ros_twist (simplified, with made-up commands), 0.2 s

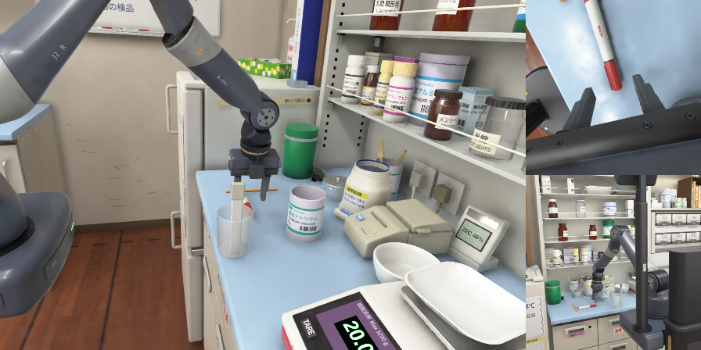R 551 188 54, 0 17 -99, 100 -4 0, 54. Camera 355 -556 425, 27 89 -38, 96 -26 6

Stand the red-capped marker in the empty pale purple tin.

twist: {linear: {x: 0.001, y: -0.001, z: -0.019}, angular: {x: 0.00, y: 0.00, z: 0.00}}
gripper: {position: 0.054}
